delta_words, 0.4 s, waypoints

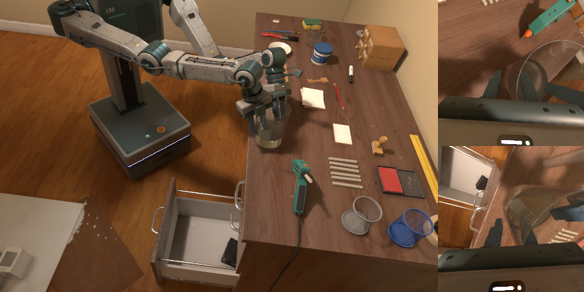R 190 762 723, 29 95 -14, 88 -20 43, 30. L 276 763 780, 21 76 -62, -71 -32 -63, 34. Camera 1583, 5 77 63, 100 -7 0

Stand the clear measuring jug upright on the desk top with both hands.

R up 11 near 1 tipaway 0 L up 11 tipaway 0 close 1
